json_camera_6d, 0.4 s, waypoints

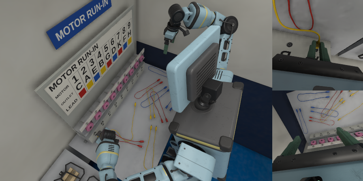R 206 -277 938, 1 56 83, -49 72 -49, 110. L -253 328 1053, -43 30 85, -48 72 -50, 12. Base. Camera 1910, -1 -57 -83
{"right": {"position": [0.206, -0.277, 0.938], "rotation": [0.874, 0.398, -0.278, -0.485, 0.723, -0.492], "gripper": 0.110}, "left": {"position": [-0.253, 0.328, 1.053], "rotation": [0.763, 0.624, 0.169, -0.481, 0.723, -0.497], "gripper": 0.012}, "base": [0.000, 0.000, 0.000]}

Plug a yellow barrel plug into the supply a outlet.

{"right": {"position": [0.206, -0.278, 0.938], "rotation": [0.874, 0.398, -0.278, -0.485, 0.723, -0.492], "gripper": 0.110}, "left": {"position": [-0.263, 0.324, 1.055], "rotation": [0.762, 0.624, 0.169, -0.481, 0.722, -0.498], "gripper": 0.000}, "base": [0.000, 0.000, 0.000]}
